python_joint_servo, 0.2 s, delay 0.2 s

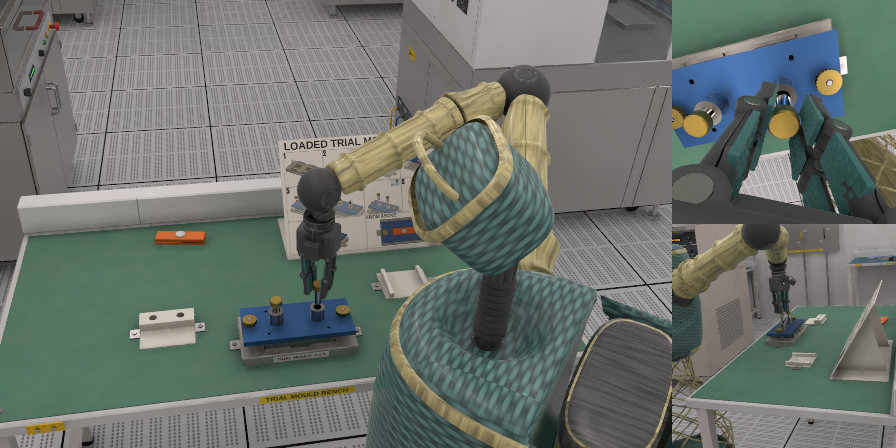R joints 145 63 38 137 -74 -74 139, 494 -284 152, -1 0 -100, -98 -21 1, 23. Torso joints 614. Base. Camera -134 754 1122, 41 -72 -56, -86 -51 3
arm.servo_j([2.533, 1.091, 0.662, 2.390, -1.294, -1.294, 2.431])
arm.gripper.move(0.023)
torso.move(0.614)
base.move(0.000, 0.000, 0.000)

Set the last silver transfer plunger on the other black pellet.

arm.servo_j([2.519, 1.100, 0.648, 2.390, -1.313, -1.272, 2.425])
arm.gripper.move(0.000)
